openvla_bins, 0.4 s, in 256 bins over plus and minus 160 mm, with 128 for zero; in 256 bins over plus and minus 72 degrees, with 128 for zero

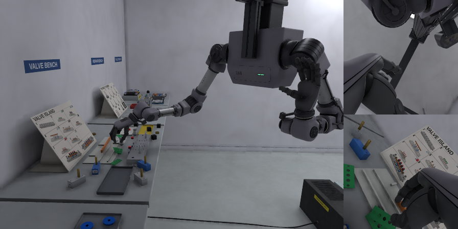R -300 145 1362, -28 93 25, -85 -12 -51, 21, tips 15 29 125, 22 65 125, 5 65 125, -11 40 67, -27 37 60. L 406 -136 825, -71 -53 -46, -57 82 -7, 96, tips 15 12 123, 26 -105 124, 5 -106 125, -16 -106 122, -40 -102 103. Base. Camera 545, 1 -97 -24

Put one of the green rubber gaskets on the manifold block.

121 159 139 127 128 129 55 128 128 128 128 128 128 128 128 128 128 128 128 128 128 128 128 128 128 128 128 128 255 128 128 128 128 128 128 128 128 128 128 128 128 128 128 128 128 128 128
